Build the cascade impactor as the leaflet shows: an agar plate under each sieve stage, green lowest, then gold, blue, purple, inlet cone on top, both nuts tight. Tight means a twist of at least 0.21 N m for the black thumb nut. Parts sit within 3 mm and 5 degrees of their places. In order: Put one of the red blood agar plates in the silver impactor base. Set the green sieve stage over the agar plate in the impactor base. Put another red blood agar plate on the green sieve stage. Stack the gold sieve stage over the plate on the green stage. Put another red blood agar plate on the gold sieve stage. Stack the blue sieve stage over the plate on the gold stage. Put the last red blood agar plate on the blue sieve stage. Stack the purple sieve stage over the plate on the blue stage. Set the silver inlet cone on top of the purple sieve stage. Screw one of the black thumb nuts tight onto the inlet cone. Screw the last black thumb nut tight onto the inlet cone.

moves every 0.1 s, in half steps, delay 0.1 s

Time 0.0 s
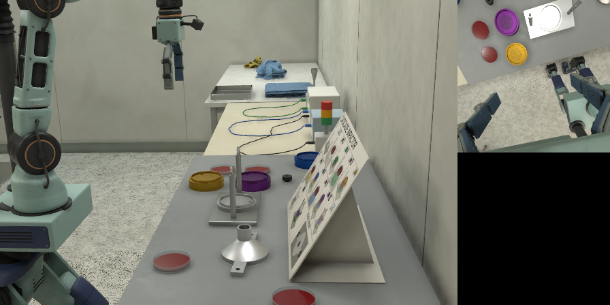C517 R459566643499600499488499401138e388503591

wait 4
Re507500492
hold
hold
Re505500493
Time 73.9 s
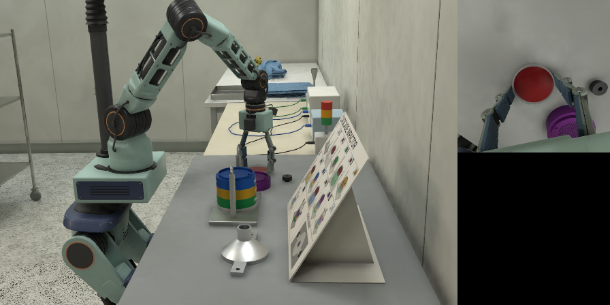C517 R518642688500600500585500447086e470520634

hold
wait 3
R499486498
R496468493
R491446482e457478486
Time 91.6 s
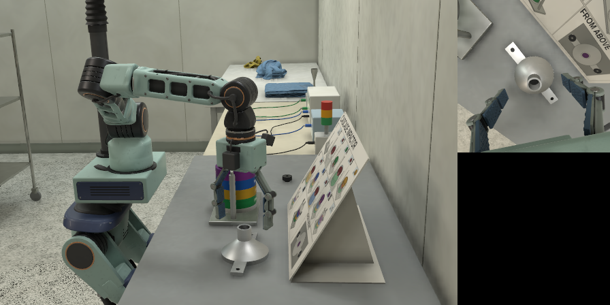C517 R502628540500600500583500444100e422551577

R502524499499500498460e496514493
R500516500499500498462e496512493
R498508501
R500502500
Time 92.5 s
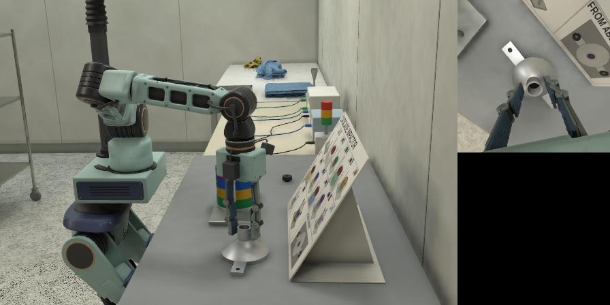C517 R502632540501600500583499444037e421553576

hold
hold
hold
R501484502
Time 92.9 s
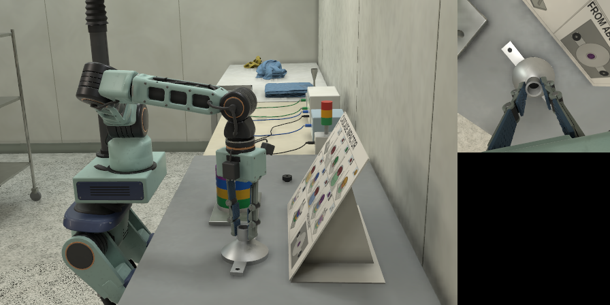C517 R502632540501600500583499444031e421553576

R500466504
R503444514
R503428523
R506414537501498502500e502462521
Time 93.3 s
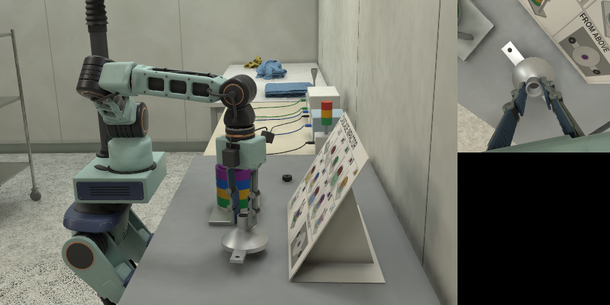C517 R502621543501600500582499443031e421547579

R505408549501496502500e501460524
R506410560e499456530
R505412567500496500500e500454534
R504416572e498456535
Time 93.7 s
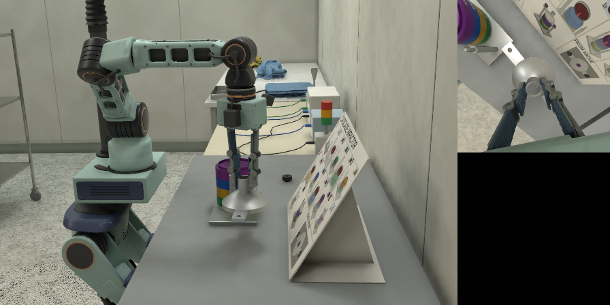C517 R503604553500600500584500445031e421541583

R501422576501496502500e496456536
R496432579501496502500e491458534
R493438587501496502500e485460537
R488448594e482464539
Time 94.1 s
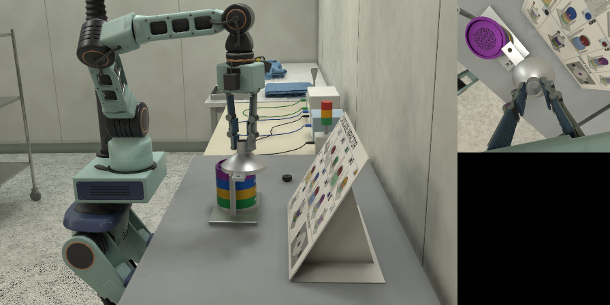C517 R503586572500600499585499448031e418528593

R488458599503496501500
R488476599503496501500
R489496600
R489516593503498501500
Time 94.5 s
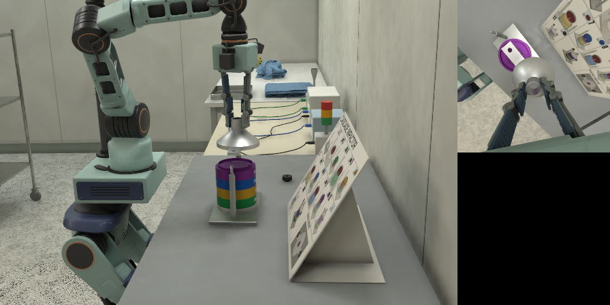C517 R501580591500600499586500450031e415523600

R492530576
R494540555502498499500
R498542535
R498534519
